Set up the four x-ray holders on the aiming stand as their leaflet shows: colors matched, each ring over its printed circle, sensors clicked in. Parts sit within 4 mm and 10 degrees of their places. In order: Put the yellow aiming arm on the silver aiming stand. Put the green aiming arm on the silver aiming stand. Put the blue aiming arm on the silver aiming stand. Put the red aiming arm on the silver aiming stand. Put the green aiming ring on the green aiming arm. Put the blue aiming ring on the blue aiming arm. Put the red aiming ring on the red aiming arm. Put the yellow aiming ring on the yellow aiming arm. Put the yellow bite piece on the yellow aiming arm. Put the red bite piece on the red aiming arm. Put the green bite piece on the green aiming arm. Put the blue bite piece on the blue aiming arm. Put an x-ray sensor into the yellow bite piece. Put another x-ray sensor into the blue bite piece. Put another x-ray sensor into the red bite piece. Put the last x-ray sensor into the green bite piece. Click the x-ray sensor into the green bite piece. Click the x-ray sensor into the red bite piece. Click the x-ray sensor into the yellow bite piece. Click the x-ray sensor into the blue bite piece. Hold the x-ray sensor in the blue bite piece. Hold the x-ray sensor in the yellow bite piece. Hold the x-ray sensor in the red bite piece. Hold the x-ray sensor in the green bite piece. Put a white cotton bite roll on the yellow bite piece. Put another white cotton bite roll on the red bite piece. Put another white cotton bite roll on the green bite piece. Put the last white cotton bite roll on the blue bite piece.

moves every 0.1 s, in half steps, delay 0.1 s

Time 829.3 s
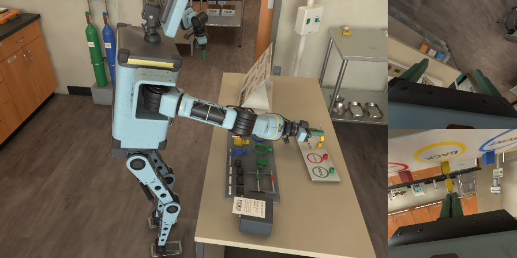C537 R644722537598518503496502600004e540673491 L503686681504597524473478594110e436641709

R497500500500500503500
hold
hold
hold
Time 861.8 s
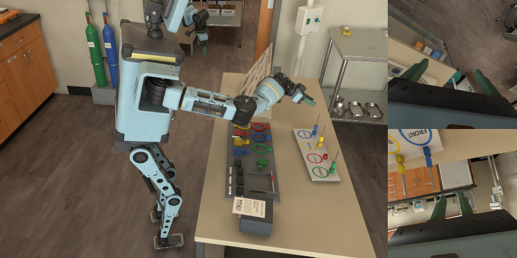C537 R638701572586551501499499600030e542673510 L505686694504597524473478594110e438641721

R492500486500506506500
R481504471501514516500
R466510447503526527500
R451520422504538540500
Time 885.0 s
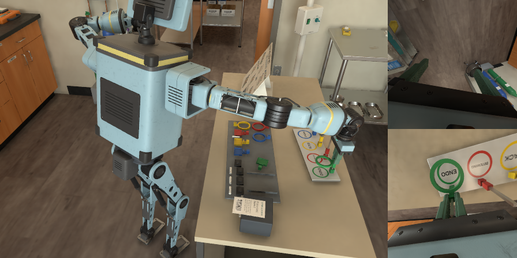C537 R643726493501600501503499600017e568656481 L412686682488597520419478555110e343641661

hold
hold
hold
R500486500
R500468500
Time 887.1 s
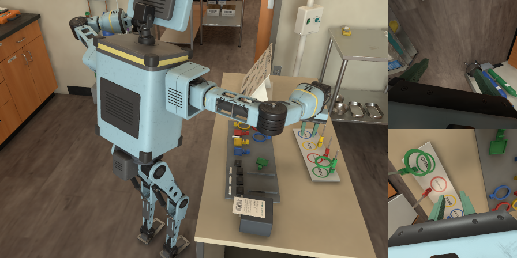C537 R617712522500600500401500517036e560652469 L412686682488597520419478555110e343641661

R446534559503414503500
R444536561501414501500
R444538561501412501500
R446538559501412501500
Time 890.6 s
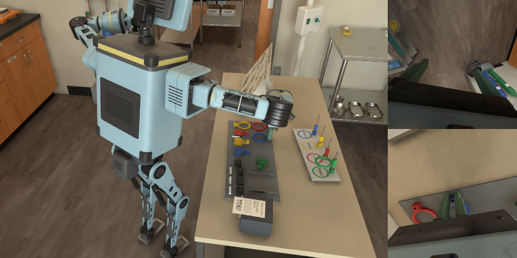C537 R587742555500600500489500401013e569658485 L412686682488597520419478555110e343641661

R501470501
R508452503
R521438502
R549430503499498501500
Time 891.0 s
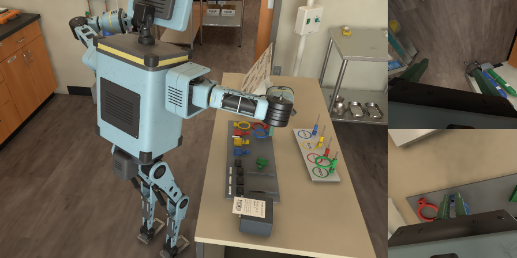C537 R589735555500600500489500401013e569656484 L412686682488597520419478555110e343641661

R576430505499496501500
R593436508499496501500e513482532
R600442510500496500500
R603446510500494500500
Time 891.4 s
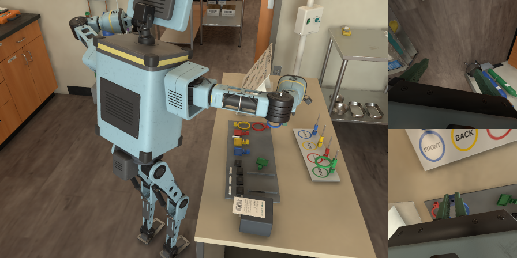C537 R606720556499600500492500400013e570653487 L412686682488597520419478555110e343641661

R602452509500494500500
R600458510
R596464508499496499500
R585472508499496499500
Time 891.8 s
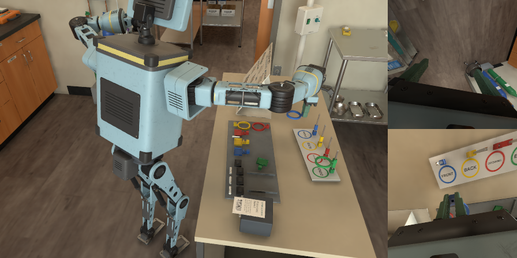C537 R628709558499600500495500400013e574651500 L412686682488597521419478555110e343641661

R573480508500496497500
R551490504
R530498502499498499500
R517502500
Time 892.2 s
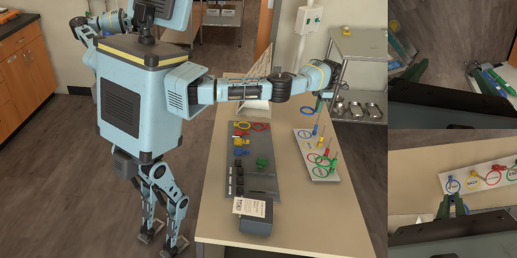C537 R641705559500600500498500400013e576650516 L412686682488597520419478555110e343641661

hold
R503502500
hold
hold
hold
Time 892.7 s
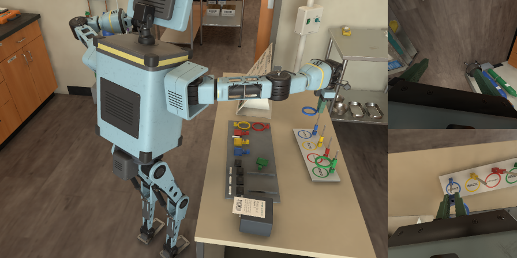C537 R643706559500600500498500400013e576650520 L412686682488597520419478555110e343641661

hold
R504504502501500499500
R510508502503500497500
R510512502
R507514502501500499500
R504516502
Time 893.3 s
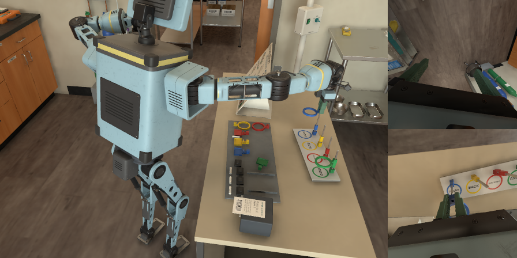C537 R644707559501600501498501400013e576651521 L412686682488597520419478555110e343641661

R500520500
R497526500
R500532500
R500540500
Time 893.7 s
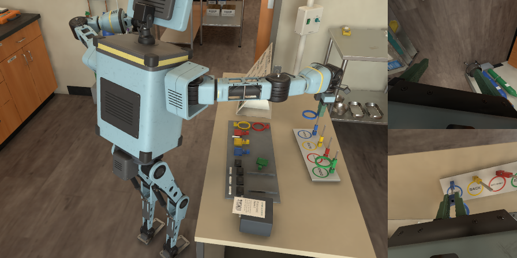C537 R644712560502600501498501400013e576653521 L412686682488597520419478555110e343641661

R499546501
R500546500
R500542500
R500530500
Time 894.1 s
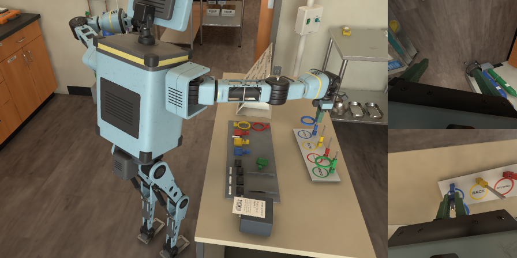C537 R644721560502600501498501400013e576658523 L412686682488597520419478555110e343641661

R500518500
R500508500
hold
hold
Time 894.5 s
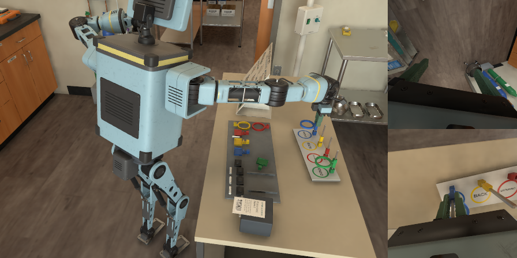C537 R644725560502600501498501400013e575660524 L412686682488597521419478555110e343641661

hold
R500504500501500501516
hold
hold
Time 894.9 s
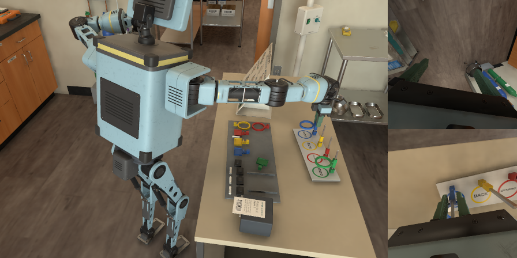C537 R644726560501600501498501400028e575660524 L412686682488597520419478555110e343641661

hold
hold
hold
hold
R500490500e500486500
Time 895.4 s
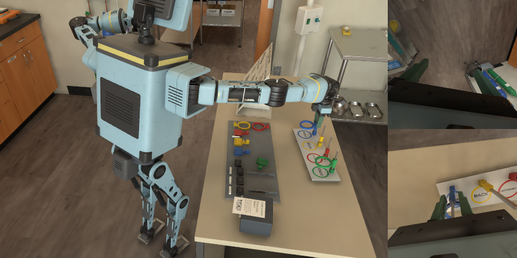C537 R644726560501600502498502400029e575660524 L412686682488597520419478555110e343641661

R500476500e502480496
R500460500
R500452500
R500446500
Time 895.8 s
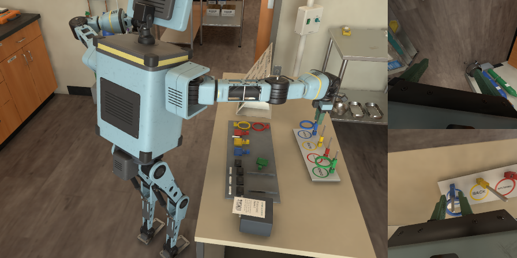C537 R644720560501600502498502400029e575657523 L412686682488597520419478555110e343641661

R500446500
R501446499
R500450500
R499464501
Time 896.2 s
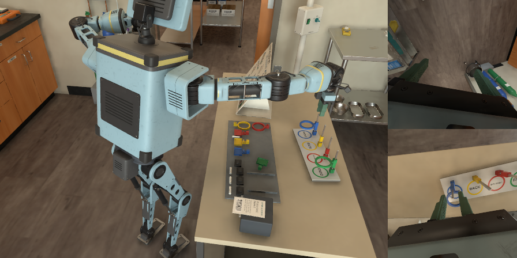C537 R644708560501600502498502400029e576652522 L412686682488597520419478555110e343641661

R500476500
hold
hold
hold
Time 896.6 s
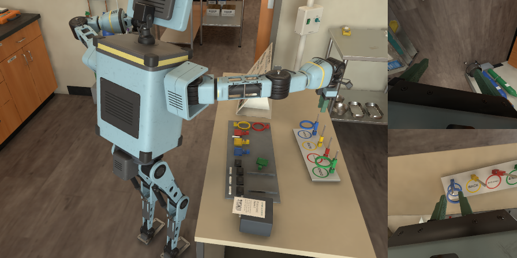C537 R644703560501600502498502400029e576649521 L412686682488597520419478555110e343641661

B497498500
B487492502
B477487504
R499498490 B475486504
B483490502
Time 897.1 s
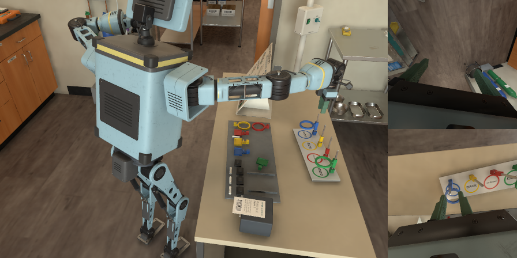C537 R644704556501600501499501400029e575650517 L411686677487597520419478554110e341641654

hold
hold
hold
hold
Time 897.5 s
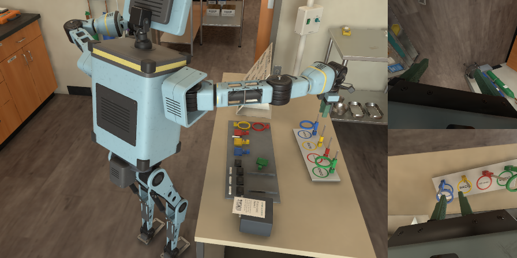C537 R643704551501600502499502400029e575650512 L410686671488597520419478554110e340641649

hold
hold
hold
hold
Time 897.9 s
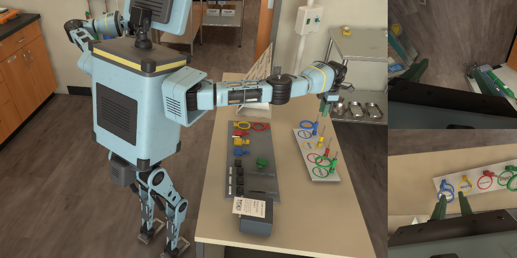C537 R643703550501600502499502400029e575649512 L409686671488597521419478554110e340641649

hold
R497500500
R486500505
R471504513500502500500
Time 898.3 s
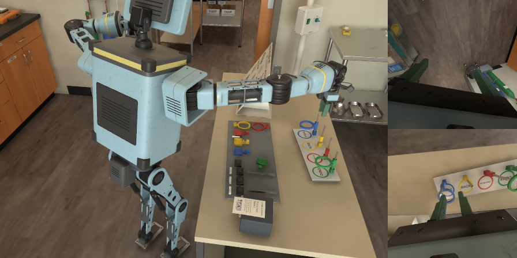C537 R643703551501600502499502400029e575650512 L409686671488597520419478554110e340641649

R447516525500504500500
R421528536499504501505
R405538543499504501500
R400546548499506501506e498508472
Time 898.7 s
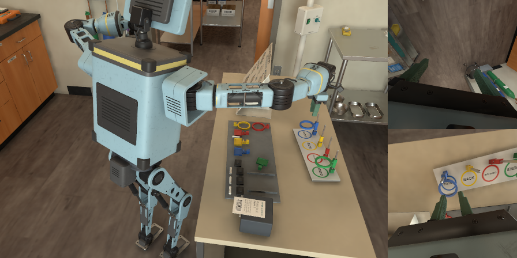C537 R631707557501600501497501400031e575651502 L409686671488597520419478554110e340641649

R395552549499506501500
R397554548500506500500
R401558547501506501500
R407560544500506503500
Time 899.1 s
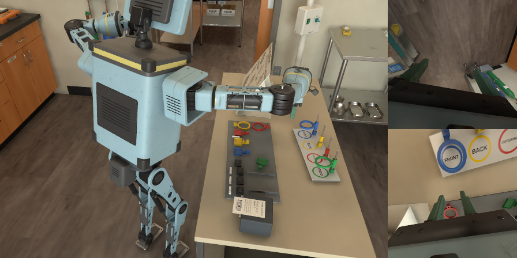C537 R609718567501600500493500400037e574653498 L409686671488597520419478554110e340641649

R420558537
R435552531499502501500e501512524
R461538520
R481526509
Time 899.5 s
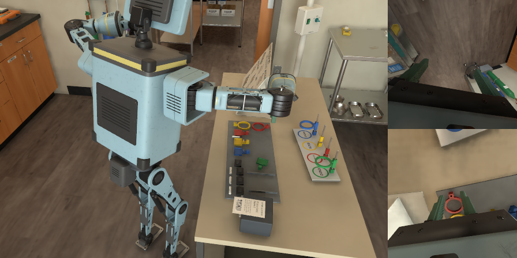C537 R592730575500600500490500401037e574657502 L409686671488597520419478554110e340641649

R496514501
R499506501
hold
hold
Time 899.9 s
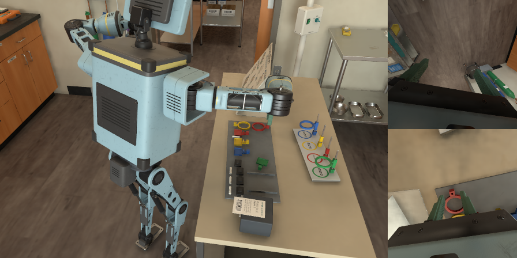C537 R589734577499600500489500401037e574658504 L409686671488597520419478554110e340641649

hold
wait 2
R501502501500502500491
R501506501
R499514501501500499500
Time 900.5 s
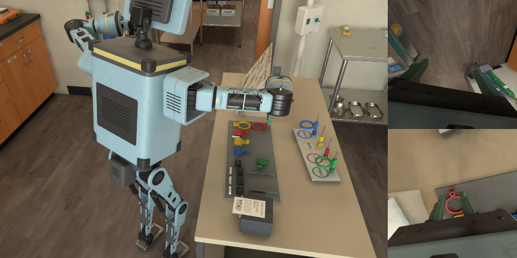C537 R590734577499600500489500401029e574658504 L409686671488597520419478554110e340641649

R499522501
R500530500500500500500
R501530501
R500524500
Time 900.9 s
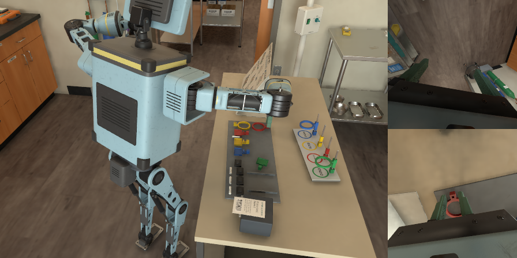C537 R589739577500600500489500401028e574660504 L409686671488597520419478554110e340641649

R500514500
R500506500
hold
hold
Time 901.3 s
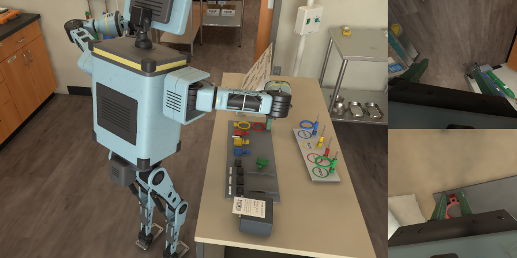C537 R589742577500600500489500401028e574662505 L409686671488597520419478554110e340641649

R500500500500500500472
hold
hold
hold
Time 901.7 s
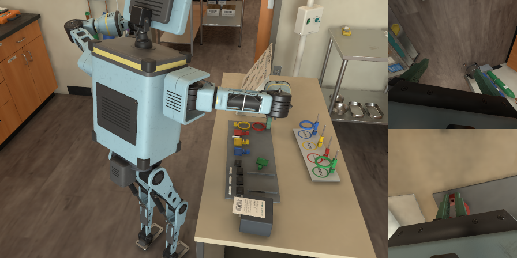C537 R589742577500600500489500401013e574662505 L409686671488597520419478554110e340641649

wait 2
R500488500
R501472499
R506450495
R512436486
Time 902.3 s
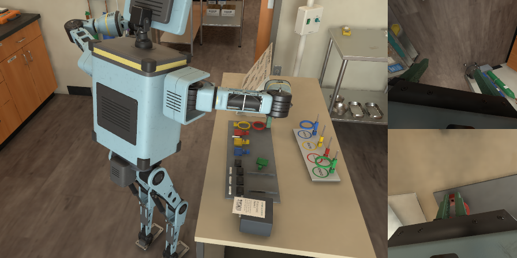C537 R590739577500600500489500401013e574661504 L409686671488597520419478554110e340641649

R528430465500498500500
R548432443e497468450
R562438428499496501500
R565448423
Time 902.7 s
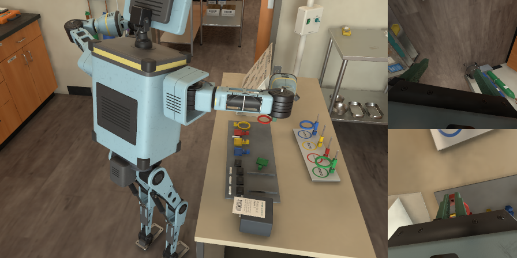C537 R596725570500600501490501401013e574655496 L409686671488597520419478554110e340641649

R569456419500498500500
R570460420500496500500
R570466417
R570470417500496500500
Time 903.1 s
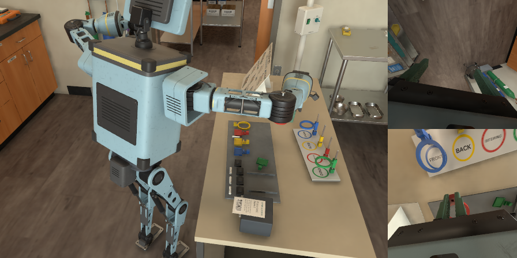C537 R611714552500600500493500400013e572652485 L409686671488597520419478554110e340641649

R572472416500496500500
R573474417500496500500
R572476419500496500500e499490496
R566482424e501490504
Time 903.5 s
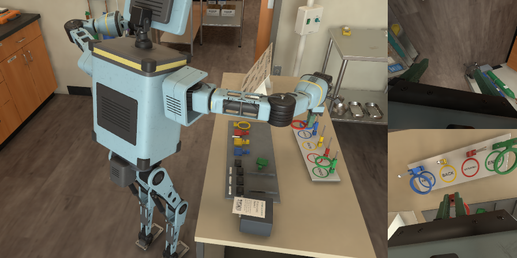C537 R626708534499600501496501400013e570652480 L409686671488597520419478554110e340641649

R557486432499498499500
R544494448499496499500
R529500467
R517502484
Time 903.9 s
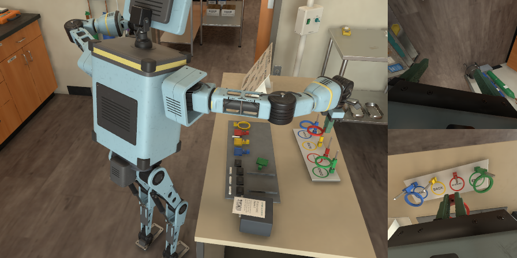C537 R639705519500600501498501400013e571650482 L409686671488597520419478554110e340641649

R509502492
R504502496
hold
hold
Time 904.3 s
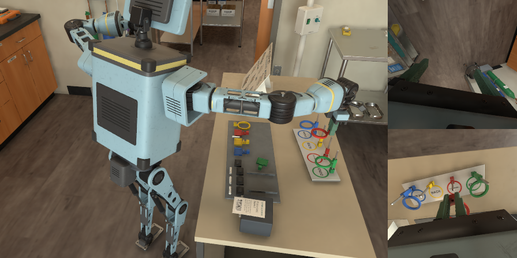C537 R641705516500600500498500400013e571651483 L409686671488597520419478554110e340641649

hold
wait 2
R504502499
R510506496501502499500
R513510496
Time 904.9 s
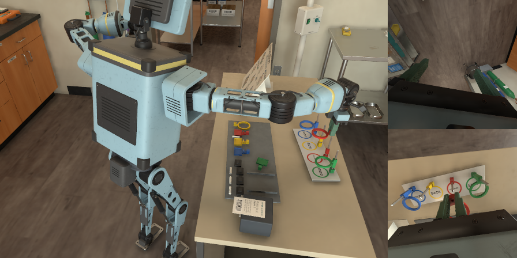C537 R642706516500600500498500400013e571651483 L409686671488597520419478554110e340641649

R511514498
R506518500500500497500
R501520499
R499524499
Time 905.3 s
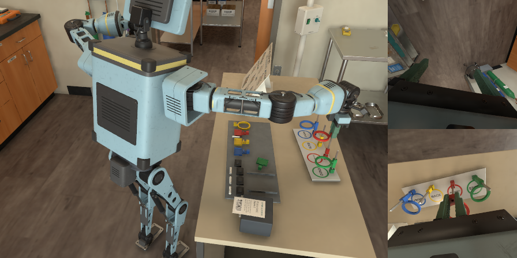C537 R644709516502600501497501400013e572652485 L409686671488597520419478554110e340641649

R499530499
R500540500
R500546500
R499548501501500501500
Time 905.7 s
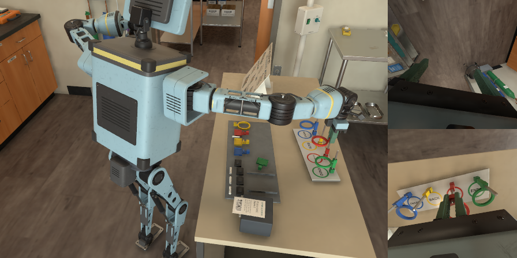C537 R644715515502600501497501400013e572654485 L409686671488597520419478554110e340641649

R499544501
R500532500
R500520500
R500510500
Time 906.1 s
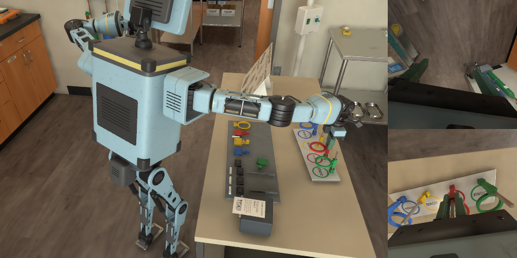C537 R644725516501600501497501400013e572657486 L409686671488597520419478554110e340641649

hold
hold
hold
R500502500500500500516
hold
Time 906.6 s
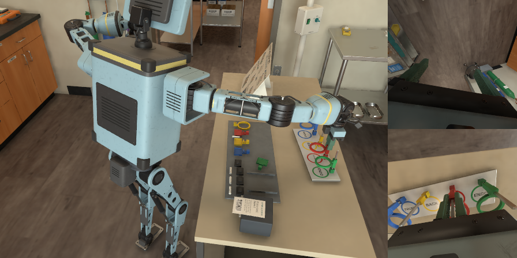C537 R644725516502600501497501400013e572657486 L409686671488597520419478554110e340641649

hold
hold
hold
hold
R500486500
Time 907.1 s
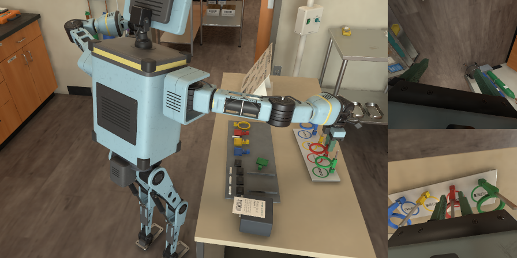C537 R644726516502600501497501400029e572658486 L409686671488597520419478554110e340641649

R500470500
R500452500
R500442500e500474494
R500440500
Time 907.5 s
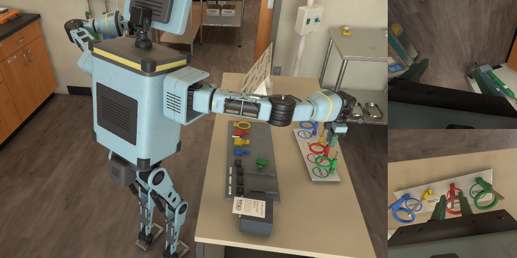C537 R644718516502600501497501400029e572656485 L409686671488597520419478554110e340641649

R497442503
R481454512
R462468527499502501500
R436486543497504500500
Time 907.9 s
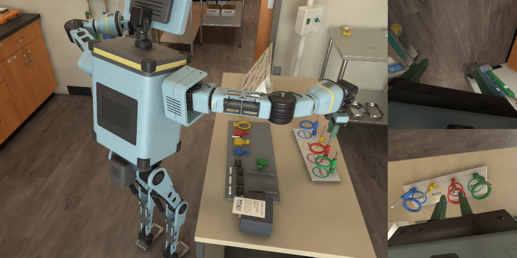C537 R641707518502600501497501400029e571651483 L409686671488597520419478554110e340641649

R415502558
R403514564500504500500
R399518568501504501503
R402522568500504503500
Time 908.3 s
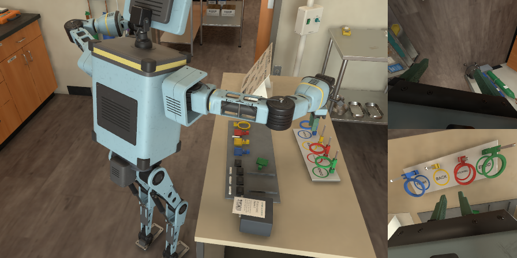C537 R622707530502600501494501400030e568651474 L409686671488597520419478554110e340641649

R402526568500504503500
R402528568501504501500
R402530568501504501504e509498521
R402530568
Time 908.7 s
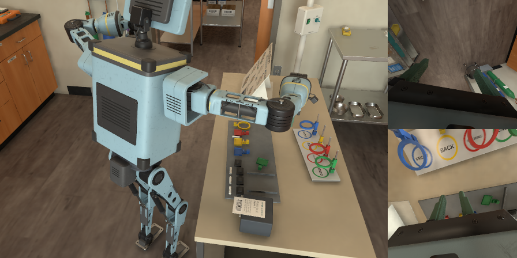C537 R604712543501600500492501400032e568653474 L409686671487597520419478554110e340641649

R405530568499504501500
R402532568499504501500
R405532565501504501500
R403534566501504501500
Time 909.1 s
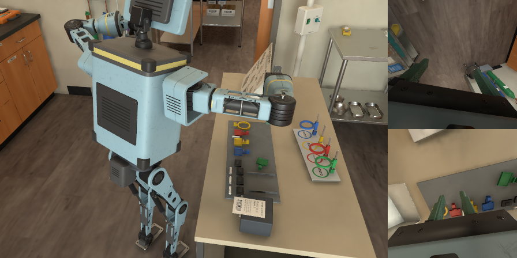C537 R582719558501600500489500401036e571653482 L409686671487597520419478554110e340641649

R405534565e516508573
R408534565501504501500e513508581
R413534563e507514584
R423532553500502500500
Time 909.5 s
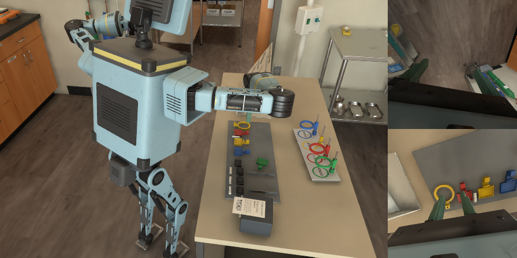C537 R562726572500600500486500401036e574655497 L409686671487597520419478554110e341641649

R439528541500502500500
R461522526
R478514515
R491506508
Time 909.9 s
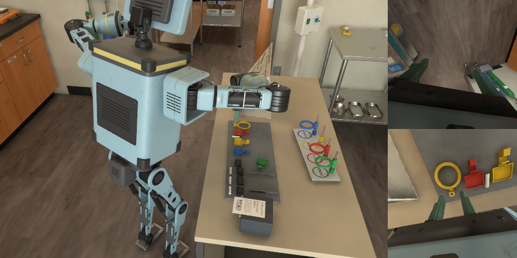C537 R548733582500600500484499401036e574659511 L409686671487597520419478554110e340641649

hold
R499502501
hold
hold
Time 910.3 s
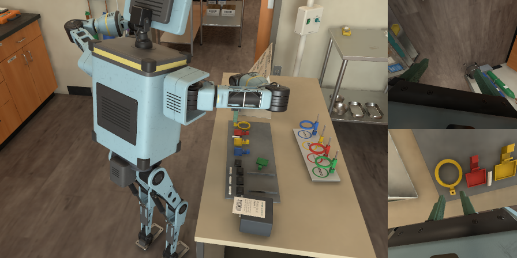C537 R547733583500600500484500401036e574660512 L409686671488597520419478554110e340641649

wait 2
R500502500500502500493
R499506499
R499516499
R500524500
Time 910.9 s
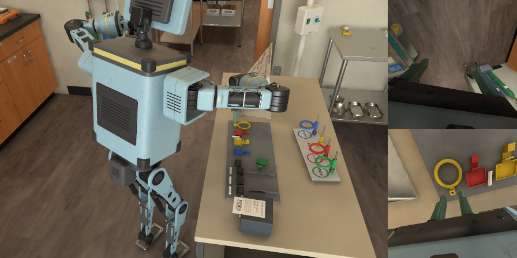C537 R547734582500600500484500401029e574660512 L409686671488597520419478554110e340641649

R500530500
R500532500
R500526500
R500514500
